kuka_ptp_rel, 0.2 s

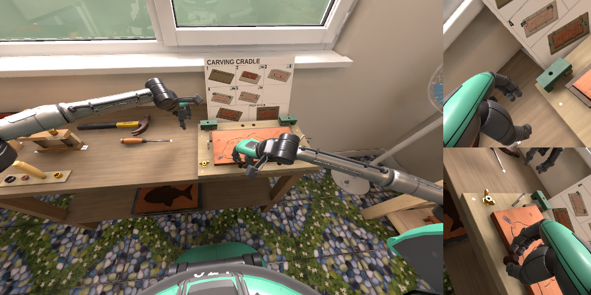R joints 44 61 -63 125 37 -51 32, 433 -123 33, 5 1 -100, 82 57 5, 19, tips 15 30 125, 24 64 126, 7 64 126, -10 41 64, -22 40 58. L joints 90 34 -95 86 53 -54 55, 625 86 87, 0 0 -100, -98 18 -1, 50, tips 15 -14 124, 24 -79 125, 6 -79 125, -10 -40 66, -21 -40 59. Torso joints 232. Base. Head -6 44. Camera 140 -9 512, 61 -8 -79, -10 -99 1

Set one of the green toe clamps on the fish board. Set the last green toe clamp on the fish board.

R: GRIP(19.2)
R: SET_ring({ring_x 0.0, ring_y -0.3, ring_z 1.5})
L: GRIP(50.2)
